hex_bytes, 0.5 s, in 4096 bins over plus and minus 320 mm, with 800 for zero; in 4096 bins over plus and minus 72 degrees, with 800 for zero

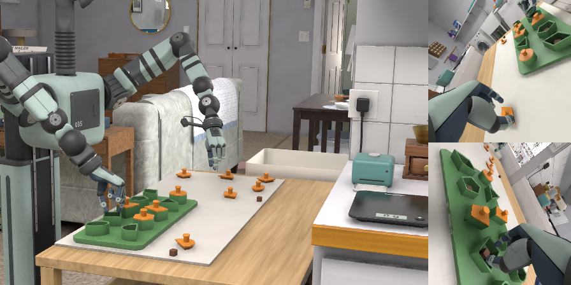R -255 482 1625, 3 99 -10, 98 -1 18, 12, tips 13 23 105, 13 56 106, 6 38 53, -8 36 47. L 4 440 1984, 0 100 0, -29 0 96, 18, tips 12 -18 104, 13 -60 105, 5 -37 62, -9 -33 55. Base. Camera 1305, 0 18 98, 100 -2 0

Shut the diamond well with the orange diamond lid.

7EEA0A6DC82384996EC748008008008008008007FA7F68348017F781F7177488987F48049C1C86800800800800800800800800800800800800800800800
